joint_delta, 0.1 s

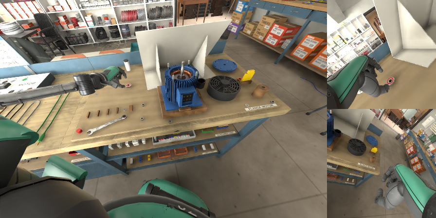R joints 119 96 -72 128 97 -87 24, 381 -332 275, 1 1 -100, 99 17 1, 11, tips 18 29 106, 17 66 108, 7 43 74, -10 40 66, -22 39 60. L joints 89 100 -100 122 10 -29 86, 514 424 61, 49 2 -87, -86 -16 -48, 24, tips 15 -20 125, 15 -73 125, 6 -44 74, -10 -40 66, -21 -39 60. Torso joints 227. Base. Head 21 43. Camera 139 30 412, 58 26 -77, 36 -93 -5

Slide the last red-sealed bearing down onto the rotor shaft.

R500500500500500500500501t500499500i500500499m500500500r500500500l501500499 L473461588456784452285499t500500500i500500500m500500500r500501499l500500500 B500500500
